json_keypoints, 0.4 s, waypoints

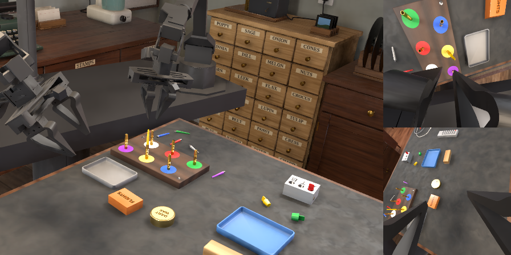R 514 -233 202, 42 49 -77, 63 -77 -15, 66. L 357 58 129, -5 -15 -99, -32 -93 16, 19. Camera 1185 -601 597, -65 63 -42, 65 75 10
{"right": {"points": [463.6, -292.2, 294.0, 486.8, -200.5, 208.5, 540.6, -266.4, 195.7]}, "left": {"points": [363.3, 76.1, 247.8, 351.3, 39.6, 132.5, 363.6, 75.9, 126.2]}}

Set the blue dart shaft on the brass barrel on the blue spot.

{"right": {"points": [463.5, -292.3, 294.0, 486.9, -200.5, 208.7, 540.7, -266.4, 195.9]}, "left": {"points": [360.2, 117.9, 236.9, 350.4, 67.8, 126.5, 333.8, 102.1, 119.3]}}
